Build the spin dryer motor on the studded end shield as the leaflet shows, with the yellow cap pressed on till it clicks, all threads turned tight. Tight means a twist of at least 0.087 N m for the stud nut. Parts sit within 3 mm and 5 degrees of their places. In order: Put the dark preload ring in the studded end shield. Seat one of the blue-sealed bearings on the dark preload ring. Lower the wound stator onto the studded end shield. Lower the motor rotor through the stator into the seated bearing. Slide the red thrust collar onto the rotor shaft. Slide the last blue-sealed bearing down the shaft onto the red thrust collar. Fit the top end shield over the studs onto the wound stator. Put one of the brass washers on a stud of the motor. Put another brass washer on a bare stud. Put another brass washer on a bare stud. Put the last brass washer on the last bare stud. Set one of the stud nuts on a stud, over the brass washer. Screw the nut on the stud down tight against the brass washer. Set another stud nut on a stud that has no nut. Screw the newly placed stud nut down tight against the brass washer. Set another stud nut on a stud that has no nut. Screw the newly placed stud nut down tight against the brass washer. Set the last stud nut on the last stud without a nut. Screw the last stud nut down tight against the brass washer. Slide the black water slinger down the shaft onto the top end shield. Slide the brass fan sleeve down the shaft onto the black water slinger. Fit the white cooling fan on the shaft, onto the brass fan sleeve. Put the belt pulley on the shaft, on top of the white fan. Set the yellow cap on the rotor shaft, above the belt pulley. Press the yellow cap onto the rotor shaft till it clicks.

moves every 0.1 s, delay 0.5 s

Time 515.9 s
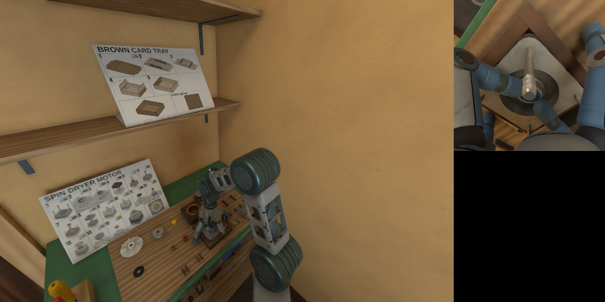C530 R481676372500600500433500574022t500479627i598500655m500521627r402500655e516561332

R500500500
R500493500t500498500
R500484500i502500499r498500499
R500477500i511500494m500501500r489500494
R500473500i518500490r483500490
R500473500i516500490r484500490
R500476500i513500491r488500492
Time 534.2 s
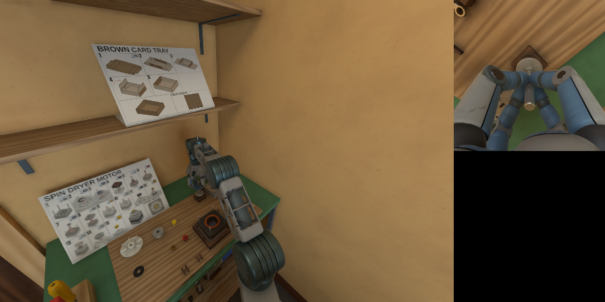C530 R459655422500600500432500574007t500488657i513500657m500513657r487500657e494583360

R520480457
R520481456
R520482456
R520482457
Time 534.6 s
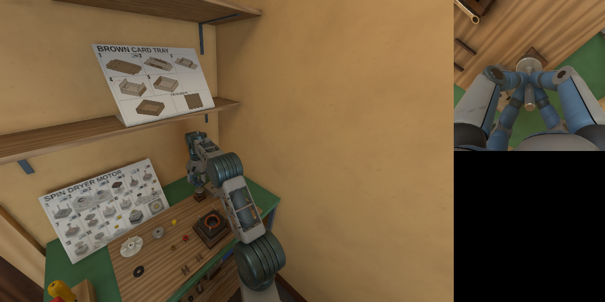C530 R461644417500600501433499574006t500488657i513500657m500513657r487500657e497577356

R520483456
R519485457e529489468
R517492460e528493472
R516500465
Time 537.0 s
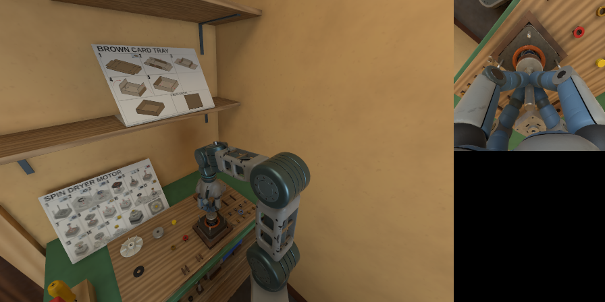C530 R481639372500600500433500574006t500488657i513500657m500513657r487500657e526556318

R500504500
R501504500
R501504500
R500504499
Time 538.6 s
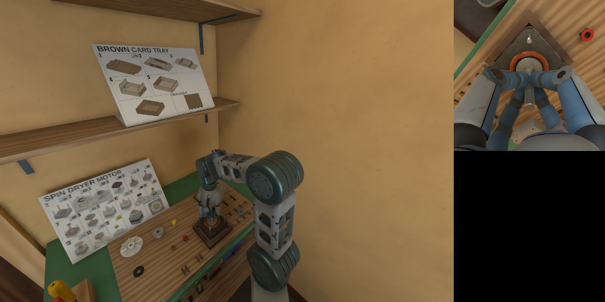C530 R481650372500600500433500574006t500488657i513500657m500513657r487500657e524556321

Rt500502499i497500498m500496498r504500498
Rt500498500i502500500m500502500r498500500
R500499500t500496500i503500500m500504500r496500500
R500493500t500495500i505500500m500506500r494500500
R500484500t500494500i506500500r494500500
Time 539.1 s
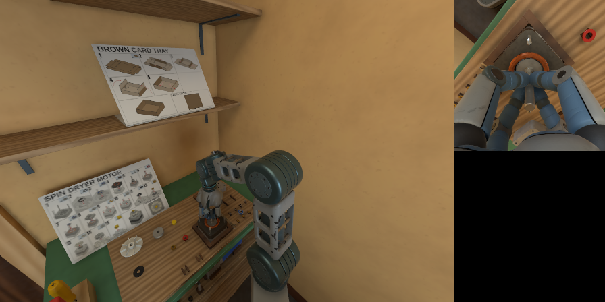C530 R481651372500600500433500574006t500488657i513500657m500513657r487500657e524557321

R501477500t500496500i504500500r496500500
R500473500
R500473500
R500476500
R500486500
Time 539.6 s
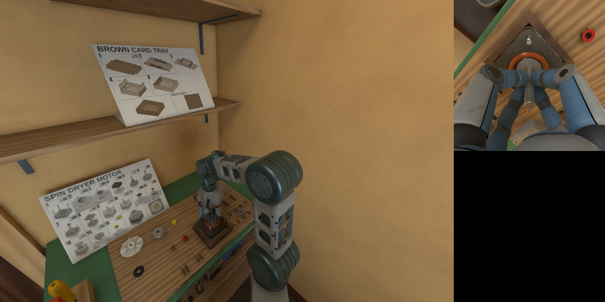C530 R481650372500600500433500574014t500484657i516500657m500517657r484500657e524556321

R500495500
hold
hold
Rt500500501i501500501
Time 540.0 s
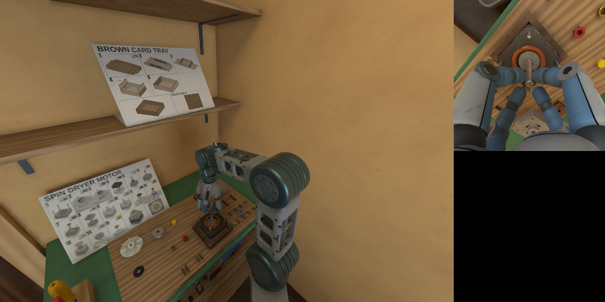C530 R481639372500600500433499574021t500480657i520500657m500520658r480500657e526556318

Rt500490504i515500505m500511503r485500505
Rt500466508i547500507m500534507r454500507
Rt500446504i585500492m500558504r415500493
Rt500442497i585500480m500563497r415500480
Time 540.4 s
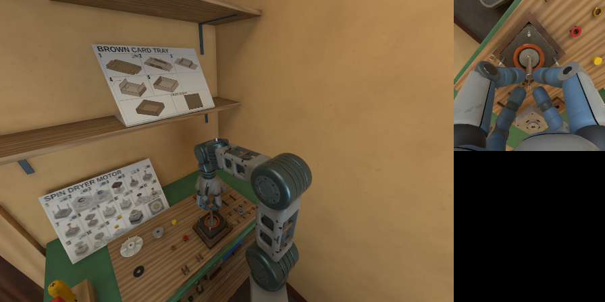C530 R481635372500600500433500574021t500480657i520500657m500520658r480500657e526556317

Rt500457493i558500479m500546493r442500478
Rr472500484
Ri513500490r487500490
Rt500498499i509500492r492500493
R499501499t500506500m500495500r494500495
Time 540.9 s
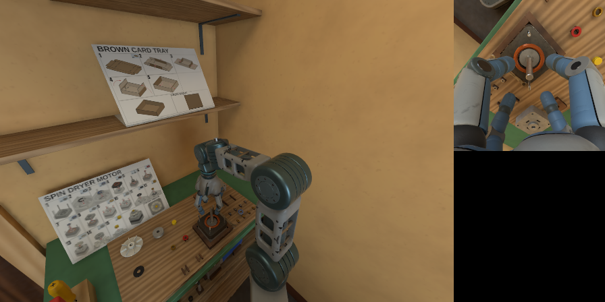C530 R481635372500600500433500574079t500449665i559500665m500548664r441500665e526556317

R492505497500498500500t500512500m500488500
R485510494500495500500
R482512493500494500500t500510499m500490499
R482511492500494500500t500510499m500490499
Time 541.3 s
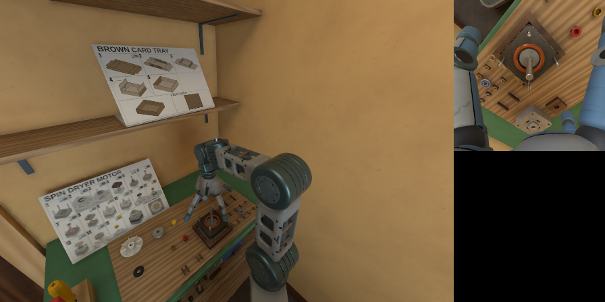C530 R481635372500600500433500574160t500407658i617500644m500592658r382500643e526556317

R482511492500495500500t500511500m500489500
R481512492500495500500t500512500m500488500
R481512493500494500500t500512500m500488500
R482512492500494500500t500511500m500488500
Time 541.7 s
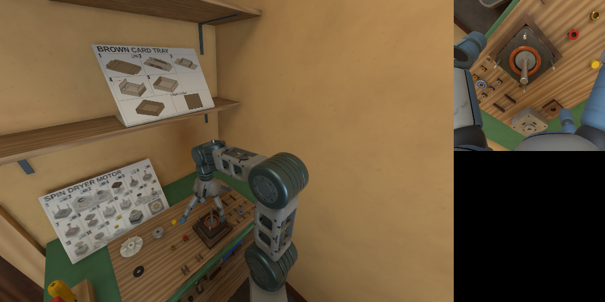C530 R479637371500600500431500573151t500415658i624500638m500585658r376500639e524556318

R482512492500495501500t500512500m500488500
R482512492500495501500t500512500m500488500
R483513493500494500500t500512500m500488500
R484514494500494500500t500512495m500488500
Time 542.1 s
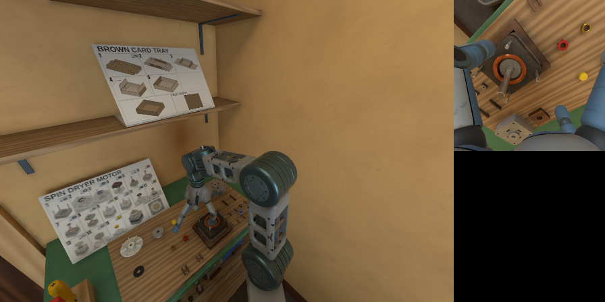C530 R470643367500600500425500566123t500430658i624500638m500572658r376500638e520556320

R486516494500494500500t500512485m500488492
R487517495500495501500t500512478m500488483
R489519496500495501500t500512476m500487474
R491520496500494500500t500511483m500488476
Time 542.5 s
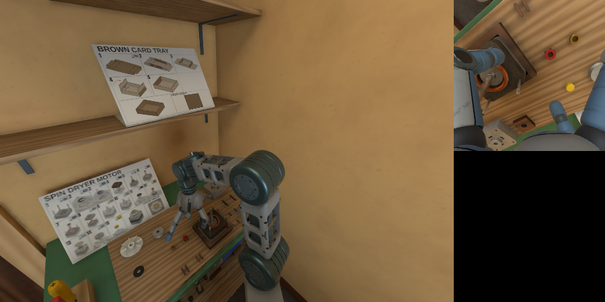C530 R462648364500600500419500559094t500445658i624500638m500558658r376500638e514557322

R493521497500494500500t500510491m500489484
R495521497501495500500t500509497m500490492
R497521498501495500500t500505499m500491497
R498519499500495501500t500504500m500494499
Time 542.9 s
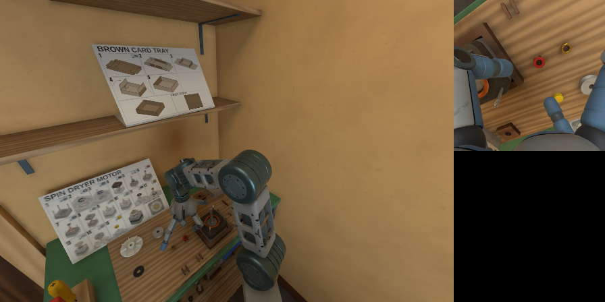C530 R456655362500600500415500552063t500461644i624500638m500543651r376500638e508558324

R499511500t500501500m500499500
Rt500503498i498500502m500497497r501500501
Rt500501499i500500501m500498499r501500500
Rt500503498i497500503m500494497r503500502
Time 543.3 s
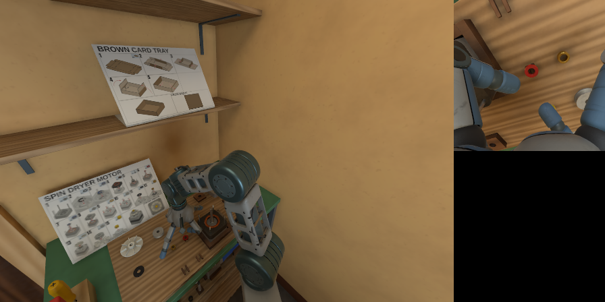C530 R452664360501600500410500545036t500474628i624500638m500529628r376500638e502560326

R500502500t500504497i493500506m500492495r506500505
R500512500t500499502i501500499m500501502r498500499
R500522500t500498502
R500523500
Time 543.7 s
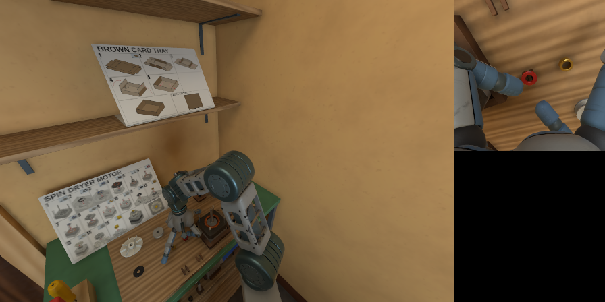C530 R452670360500600500409500540027t500477627i624500638m500524627r376500638e500561328

R500519500t500499501
R501510500
R501503500
R500500500
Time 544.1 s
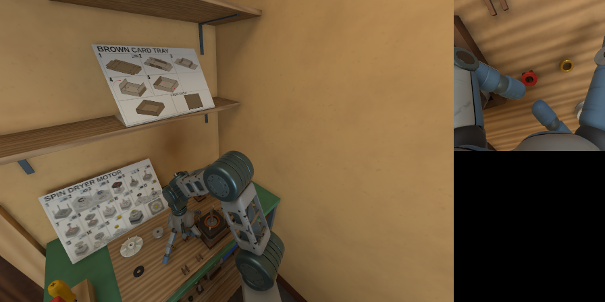C530 R452672360500600500409500541018t500481625i620500642m500518623r380500641e499562329

hold
Rt500505500m500495500
hold
Rt500505500m500495500
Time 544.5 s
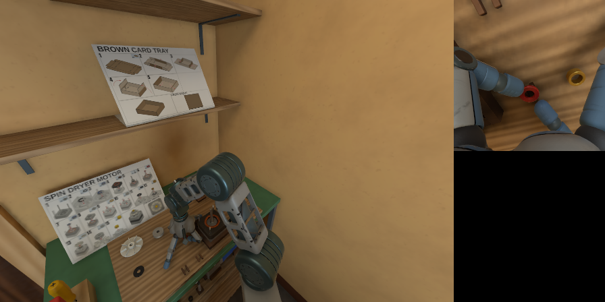C530 R452680360500600500409500541025t500478627i624500638m500522627r376500638e495564331

Rt500505500m500495500
Rt500505500m500495500
Rt500502498i499500501m500497497r501500501
Rt500502496i494500505m500496495r504500503
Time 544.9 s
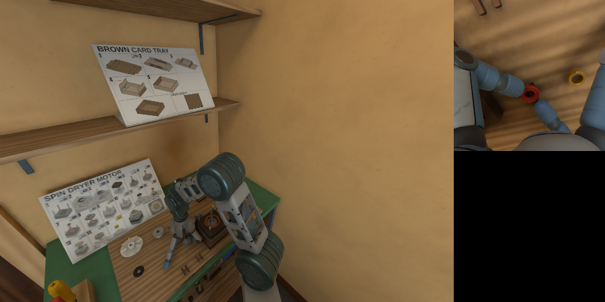C530 R452680360500600500409500541021t500480628i624500638m500521627r376500638e495564331

Ri493500506r505500505
R500499500r506500505
R500492500i493500505m500495496r507500506
R500483500t500503498i493500505r507500506
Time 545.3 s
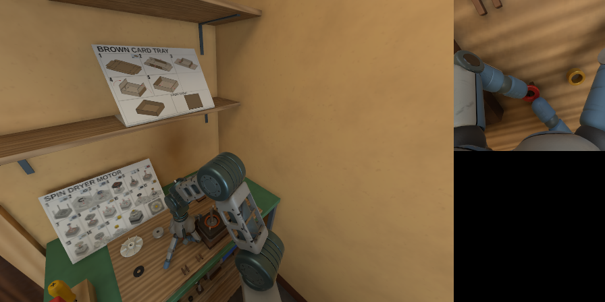C530 R452679360500600500409500541015t500484629i624500638m500518629r376500638e495564331

R501473500500501499500i493500505m500494496r507500505
R502464501500503499500i494500504m500494495r507500505
R505458502500507500500
R511455504500511500500t500505497i494500504m500493494r507500505
